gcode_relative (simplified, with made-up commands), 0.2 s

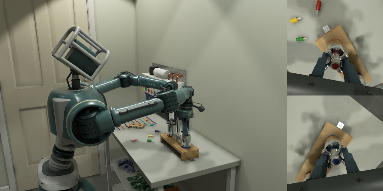R 553 -69 937, -5 -7 -100, -70 -71 8, 34. L 552 91 937, 0 0 -100, 71 -70 0, 34. Base. Camera -79 -1156 1444, 34 91 -24, 93 -35 -3

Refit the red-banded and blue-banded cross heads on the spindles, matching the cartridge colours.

T1 G91 G1 X0.1 Y0.2 Z-0.8 A0.0 B0.0 C0.0 S0.0
T2 G91 G1 X0.0 Y0.0 Z0.0 A0.0 B0.0 C0.0 S24.4
